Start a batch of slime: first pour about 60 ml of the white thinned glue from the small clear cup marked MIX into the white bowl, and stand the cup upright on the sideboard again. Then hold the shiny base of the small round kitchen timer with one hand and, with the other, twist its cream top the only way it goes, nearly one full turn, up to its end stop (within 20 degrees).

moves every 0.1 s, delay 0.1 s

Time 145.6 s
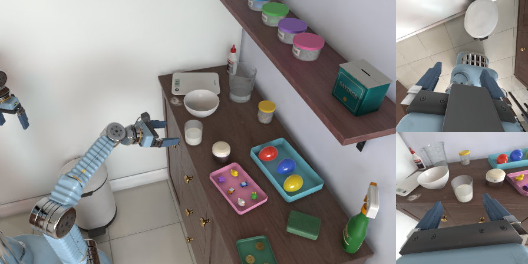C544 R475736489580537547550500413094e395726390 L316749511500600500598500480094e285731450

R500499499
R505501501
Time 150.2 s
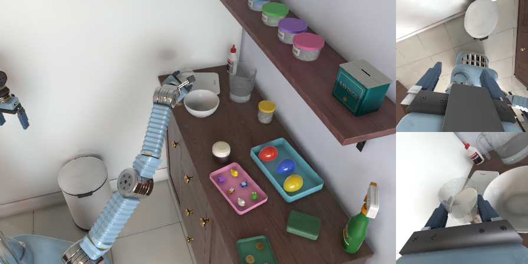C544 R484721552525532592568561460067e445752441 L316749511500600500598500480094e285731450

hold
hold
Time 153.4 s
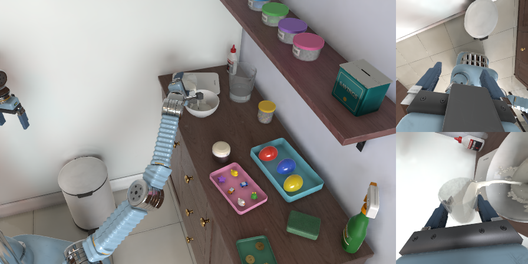C544 R484723552514518597535591478067e455755431 L316749511500600500598500480094e285731450

R498496499491500483500
R499495499491500482500
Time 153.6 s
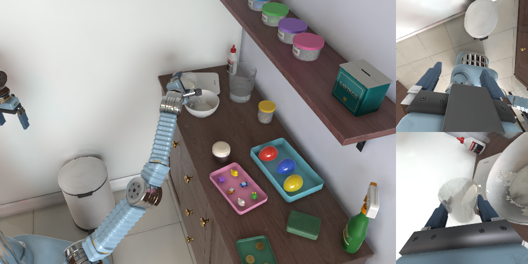C544 R484722552516522596545585473067e453754433 L316749511500600500598500480094e285731450

R500495499491500482500
R500495499491500483500
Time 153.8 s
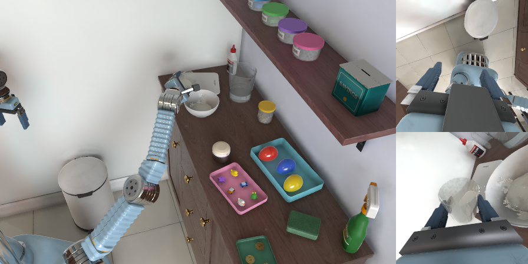C544 R484722552518525595553579469067e450753435 L316749511500600500598500480094e285731450

R500497498492500486500
R500498498494501490500
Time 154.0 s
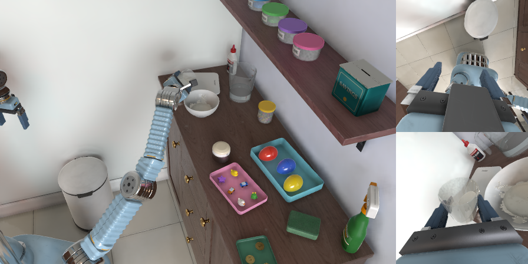C544 R484721552522530593564568463067e448752439 L316749511500600500598500480094e285731450

R500498499497501495500
R500497499
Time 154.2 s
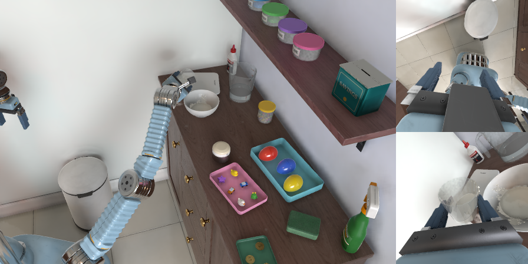C544 R484721552524532592568562460067e446752440 L316749511500600500598500480094e285731450

hold
hold
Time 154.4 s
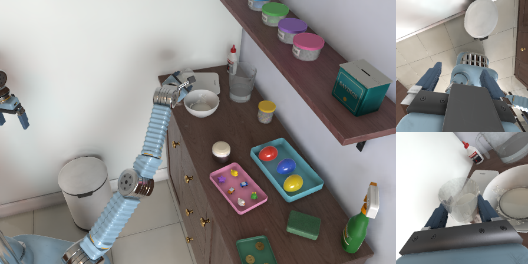C544 R484721552525532591568562460067e445752441 L316749511500600500598500480094e285731450

hold
hold
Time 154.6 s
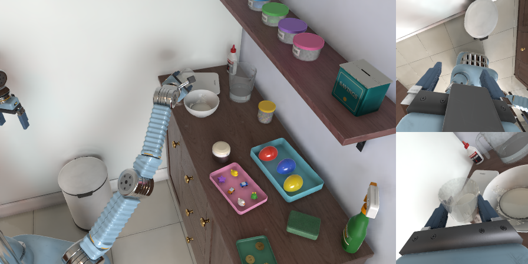C544 R484721552525532592568562460067e445752441 L316749511500600500598500480094e285731450

R499498499
hold
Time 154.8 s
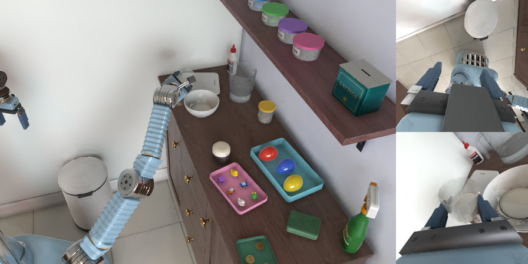C544 R484721552525532592568562460067e445752441 L316749511500600500598500480094e285731450

hold
R501497492499501499500
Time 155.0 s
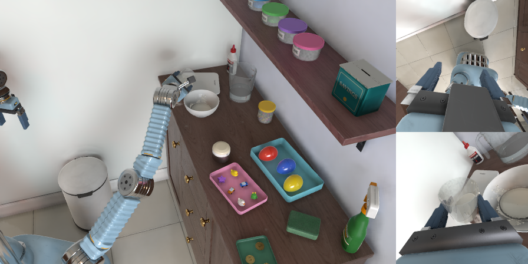C544 R484721552525532592568562460067e445752441 L316749511500600500598500480094e285731450

R503497483497502497500
R506497471494504495500
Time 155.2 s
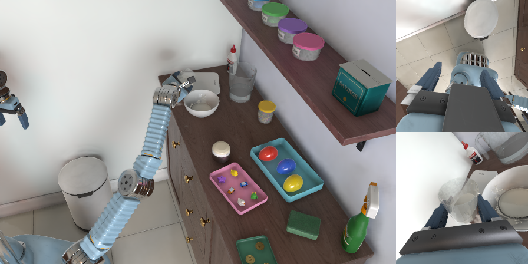C544 R485721550526532591568561459067e445752440 L316749511500600500598500480094e285731450

R508497462491507493500
R509497457488509491500
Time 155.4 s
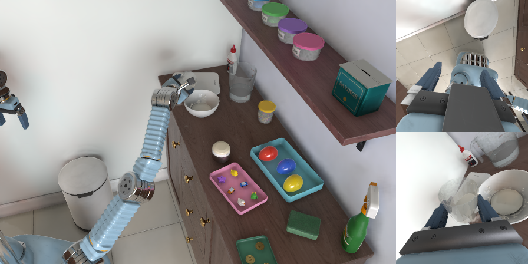C544 R486721546529534589569558456067e446749435 L316749511500600500598500480094e285731450

R509497457487510490500e494485474
R510498459488511489500e493486477
